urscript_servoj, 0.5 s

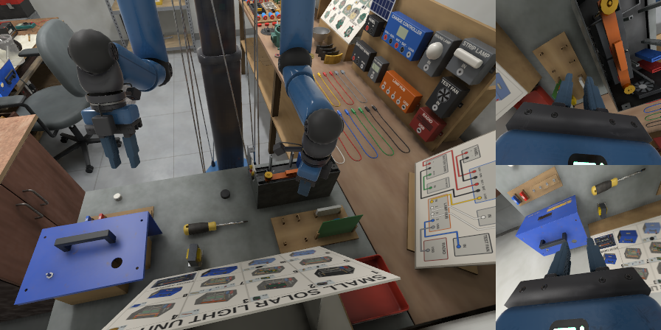R joints 10 -1 132 0 -108 0, 453 -281 317, 37 -7 -93, 18 98 0, 33. L joints -8 12 88 0 -101 60, 507 154 163, -1 0 -100, -79 61 1, 24. Torso joints 845. Base. Camera 861 -76 726, -63 12 -76, 20 98 -1
servoj([0.1730, -0.0205, 2.2994, -0.0010, -1.8927, 0.0061]) # right
rq_move(166) # right
servoj([-0.1423, 0.2157, 1.5442, 0.0009, -1.7669, 1.0532]) # left
rq_move(189) # left
set_torso([0.845])
set_base([0.000, 0.000, 0.0000])

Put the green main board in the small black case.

servoj([0.1742, -0.0213, 2.3005, -0.0005, -1.8929, 0.0053]) # right
servoj([0.0175, 0.4335, 1.1529, -0.0023, -1.5864, 1.4357]) # left
set_base([0.000, 0.000, -0.0004])
